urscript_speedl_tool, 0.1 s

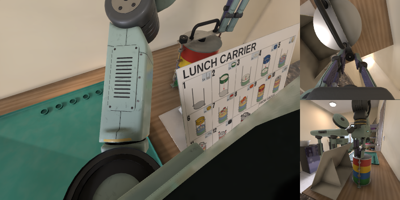R 251 204 457, 0 100 0, -3 0 100, 26. Base. Head -33 55. Camera 437, 0 82 57, 100 0 0

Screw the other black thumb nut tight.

speedl(in_tool([-0.002, -0.008, -0.001, 0.00, 0.00, -1.91]), a=5)
rq_move(171)
set_base([0.000, 0.000, 0.00])
set_head([0.00, 0.00])
